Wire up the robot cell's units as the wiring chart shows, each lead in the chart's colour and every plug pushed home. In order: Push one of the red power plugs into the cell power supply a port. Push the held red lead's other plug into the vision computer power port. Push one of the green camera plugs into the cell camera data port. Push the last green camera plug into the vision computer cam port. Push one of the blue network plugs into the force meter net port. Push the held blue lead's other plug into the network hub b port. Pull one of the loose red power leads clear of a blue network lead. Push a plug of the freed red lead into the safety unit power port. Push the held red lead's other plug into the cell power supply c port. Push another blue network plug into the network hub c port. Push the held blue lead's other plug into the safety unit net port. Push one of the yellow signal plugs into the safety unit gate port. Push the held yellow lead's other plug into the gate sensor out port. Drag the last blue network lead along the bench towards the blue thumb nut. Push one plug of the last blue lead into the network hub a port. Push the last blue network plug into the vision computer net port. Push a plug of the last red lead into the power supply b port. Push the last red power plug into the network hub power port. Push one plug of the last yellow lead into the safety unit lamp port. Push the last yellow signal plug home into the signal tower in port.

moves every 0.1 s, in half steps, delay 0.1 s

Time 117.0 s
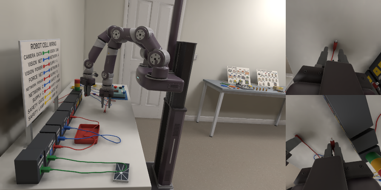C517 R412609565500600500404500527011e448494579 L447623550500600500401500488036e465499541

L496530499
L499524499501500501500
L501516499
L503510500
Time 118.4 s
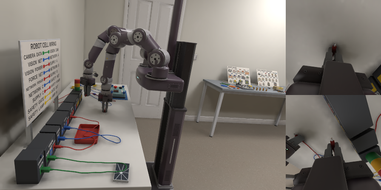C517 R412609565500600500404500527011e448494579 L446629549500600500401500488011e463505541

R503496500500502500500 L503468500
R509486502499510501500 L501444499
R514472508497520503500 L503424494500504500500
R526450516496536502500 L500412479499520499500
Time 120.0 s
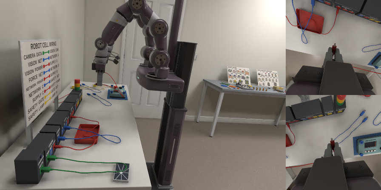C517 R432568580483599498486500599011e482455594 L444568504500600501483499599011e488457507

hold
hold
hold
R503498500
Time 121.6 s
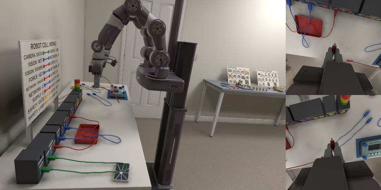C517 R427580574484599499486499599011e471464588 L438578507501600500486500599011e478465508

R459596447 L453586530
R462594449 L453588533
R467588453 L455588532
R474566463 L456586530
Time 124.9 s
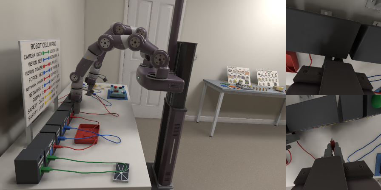C517 R416606560484599497486500599011e455488576 L408622517502600500487500599011e450510514

L490498499
L497498500
L503498500
L504498501
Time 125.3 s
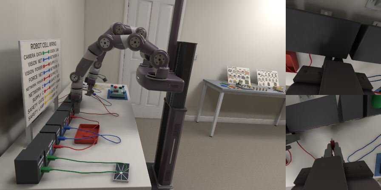C517 R416606560484599497486500599011e455488576 L408622517500600500487500599011e451509514

hold
hold
L503498500
L500498500500500500511
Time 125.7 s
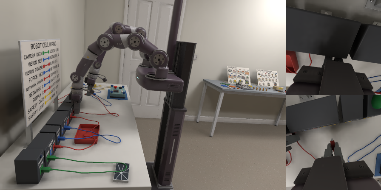C517 R416606560484599497486500599011e455488576 L408622517500600500487500599011e451509514

hold
hold
hold
R501498499 L503496500
R502502486 L503486500
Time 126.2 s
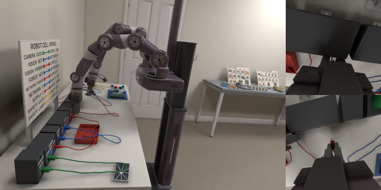C517 R416606559484599497486500599011e455488576 L408621516500600500487500599022e451509514

R503508467 L503470500
R502516445 L511452494
R501522431 L525438485500500500504
R499530436 L548438471
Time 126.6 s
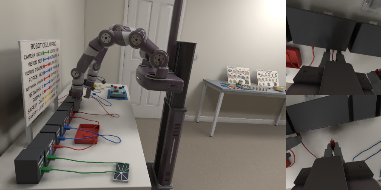C517 R416610549484599498486500599011e456493569 L411612515499600500487500599024e453499513

R494536454 L570446459500500500506
R488538475 L586452451
R486538492 L593454446500500497504
R489528500 L593458446
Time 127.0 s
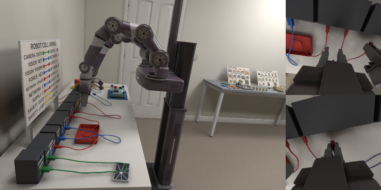C517 R413618542484599498486500599011e453503564 L427602505498600501487499599034e463484506

R493518502 L586462451
R497506500 L566470463497498497500
L544480475
R500498503 L524490489
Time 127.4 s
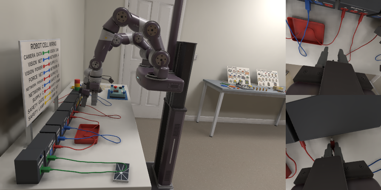C517 R412621542484599498486500599011e453505564 L441595496499600500486500599034e471475501

hold
hold
hold
hold
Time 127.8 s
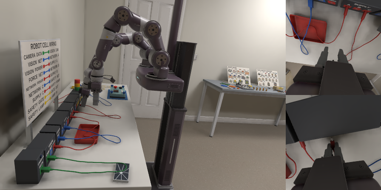C517 R412621542484599498486500599011e452505564 L442595496500600500486500599034e471474501

hold
L503498503
R503498503
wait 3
R499502499
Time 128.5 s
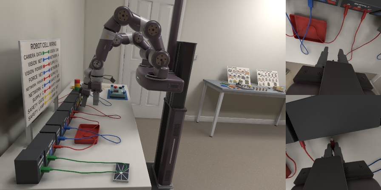C517 R412621542484599498486500599011e453505564 L442595496500600500486500599034e471474501

R494506497
R491506498501500499500
R491506498
R489504498
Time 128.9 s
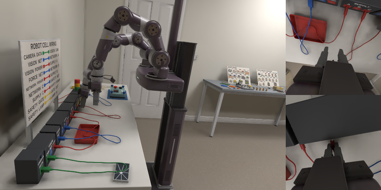C517 R410623541485599498486500599011e451508564 L442595496500600500486500599034e471474501

R487500499
R489498500
R489498500
R492498500
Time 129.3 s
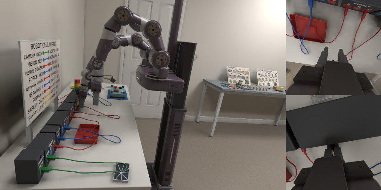C517 R408623541485599498486499599011e451509564 L443595496500600500486500599034e471474501

R492498500
hold
hold
R489498500
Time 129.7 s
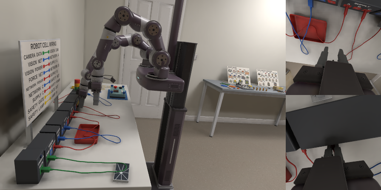C517 R408623541485599498486499599011e450509564 L442595496500600500486500599034e471475501

R486498501
R482498499
R477498498
R474498498
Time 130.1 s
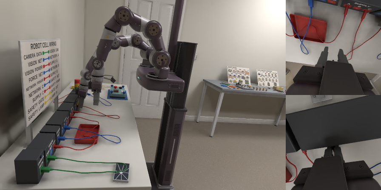C517 R407623541486599499486499599011e450510564 L443595496500600500486500599034e471475501

R479498500
R484498499499500504500
R492498500
R497498500
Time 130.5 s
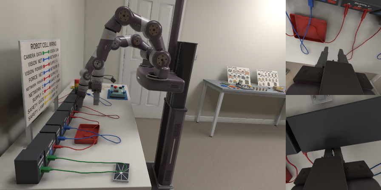C517 R406623541486599499486499599011e450511564 L443595496500600500486500599034e471475501

R503498503
hold
R503498503
hold
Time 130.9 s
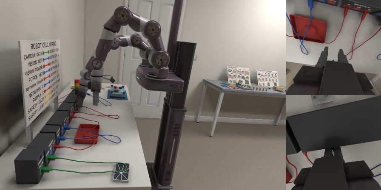C517 R406623541485599498486500599011e450510564 L442595496500600500486500599034e471474501

hold
R501498501
R499498501500500500511
hold
hold
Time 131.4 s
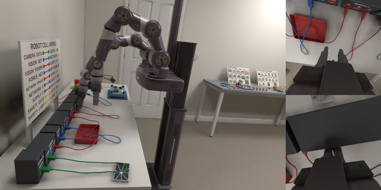C517 R406623541485599498486500599022e450510564 L442595496500600500486500599034e471474501

hold
R504494501
R516480504
R530466506
R537460507
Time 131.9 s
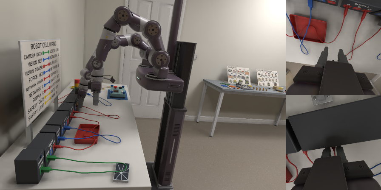C517 R408620541485599498486500599022e452505564 L442595496500600500486500599034e471474501

R534458504
R521462503
R510464504 L502498504500502500500
R505454510501502499500 L504494517500508500500
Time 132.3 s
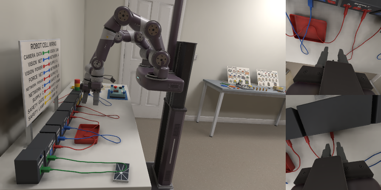C517 R414612542484599498486500599022e455496565 L442595496500600500486500599034e471474501

R509440522500506497503 L509490535500514500500
R522442550500516497500 L514482562500526500500
R533452576500522494500 L519476586500536500500
R541462594501528493500 L520472600500544500500
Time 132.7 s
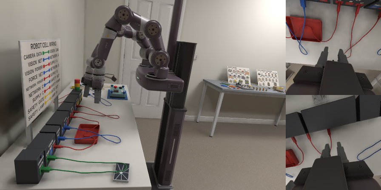C517 R417601549485599499494500600025e459484572 L444593506500600499501501600034e474471509

R544466603501530493503 L522470607500546500500
R544470606500532492500 L522470609503548500500
R546470607500532492503 L520470608503548500500
R549468607500532492500 L520472602501546499500
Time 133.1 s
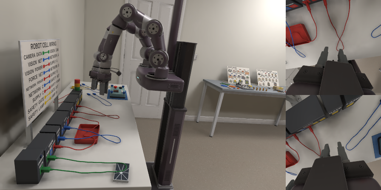C517 R427593574491600501519501598031e463474585 L449586531499600499539501592034e480467523

R547468606501532493500 L520474594501542499500
R547470606500532494500 L516480572504530498500
R547470606498532493504 L509488546504520498500
R544470600500530492500 L505494521
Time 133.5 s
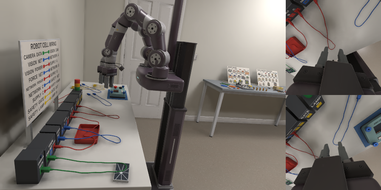C517 R435587594495600500539501592035e469466599 L452582546500600499558501581034e484465531

R541472592501528493500
R534478569500522494500 L503498500
R523486543500514497500 L503498500500500500500
R511492521501508499500
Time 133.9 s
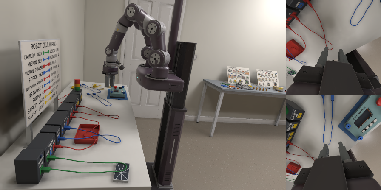C517 R442582611499600499555501584035e474462608 L452581548500600500561500580034e484465531

hold
R503498500
hold
hold
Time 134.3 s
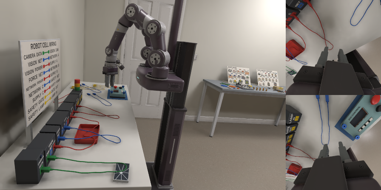C517 R443581613500600499557501582035e475462609 L452581548500600500561500580034e484465531

hold
L503498497
hold
hold
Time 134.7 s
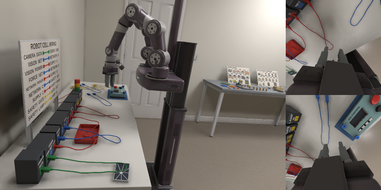C517 R443581613500600500557500582035e475462609 L452581548500600500561500580034e484465531

L501500499
hold
hold
B502497498
B507488492
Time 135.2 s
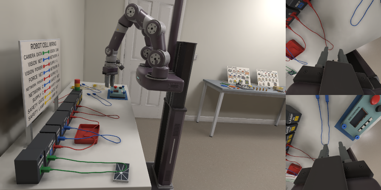C517 R443581613500600500557500582035e474462609 L451581549500600500561500579034e484465532

R500500500 B513475483
B519463475
B524454468
B526449465
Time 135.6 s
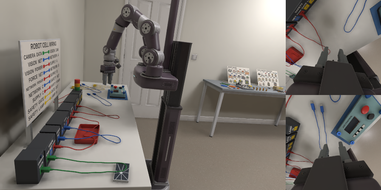C517 R438581633500600500563500578035e468462627 L442581568500600500566500575034e473465549

B527447464
B526450466
B522456470
B517465476
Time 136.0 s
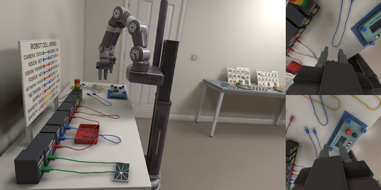C517 R432582663500600499570501571035e463462653 L429582598500600499573500568034e459465575

B512478484
B506491493
hold
hold
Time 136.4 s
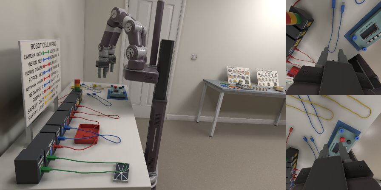C517 R431581671500600499572501569035e462461660 L427581606500600500575500566034e455465582

hold
hold
hold
hold
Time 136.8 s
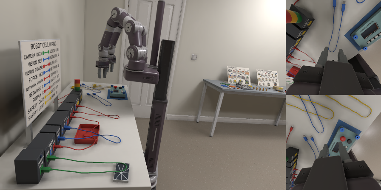C517 R431582671500600499572501569035e461462660 L427582606500600500575500566034e455465583

hold
hold
R494506492 L490510507
R484518485 L475524521
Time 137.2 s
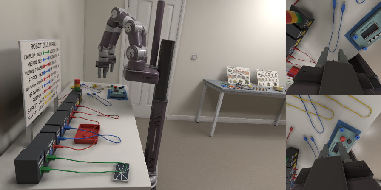C517 R431582670500600500572500569035e460462660 L426582606500600500575500566034e454466583

R468534476 L455544537
R456546465 L438560549
R452552461 L428570558
R453550462 L428572561
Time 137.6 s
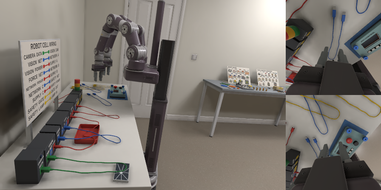C517 R422591664501600500572500569035e450470658 L414595617501600499575500566034e444480592

R465536470 L429574560
R479522478 L435572557
R491508489 L450570543
R498500496 L467564530
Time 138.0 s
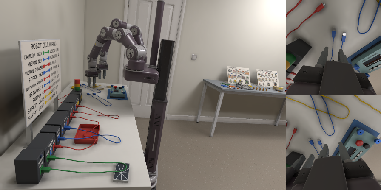C517 R417598659500600500572500569035e444476655 L400611628501600499575500566034e435501600

L484548515
L494530503
L499512499
hold
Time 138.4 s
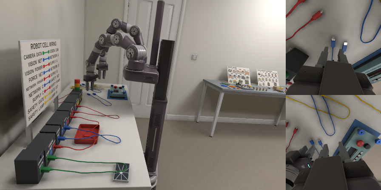C517 R417597659500600500572500569035e444476655 L397618630500600499575500566034e433509601

hold
L500508500501494501500
L499520501501488501500
L497530500501484501500
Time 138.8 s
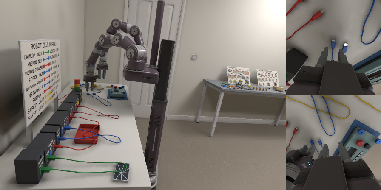C517 R417597659500600500572500569035e444476655 L397621631500600500572500569034e433511601

L497534500501484501500
L500530500501490501500
L500522500501496501500
L501516499
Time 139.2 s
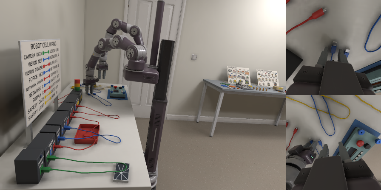C517 R417597659500600500572500569035e444476655 L396627631499600500567500574034e432518602

L501510499
L501504499
hold
hold
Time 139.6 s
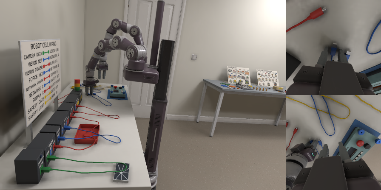C517 R417597659500600500572500569035e444476655 L396629631499600501567500575034e432519602

L503498497500500500465
hold
hold
hold
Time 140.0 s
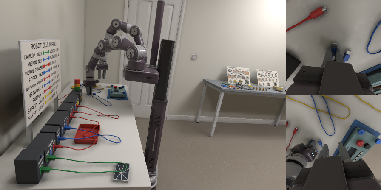C517 R417597659500600500572500569035e444476655 L396629631499600501567500575015e432519602

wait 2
L501486499
R501500496 L500474497
R497506486 L494458489
R492514473 L483448477
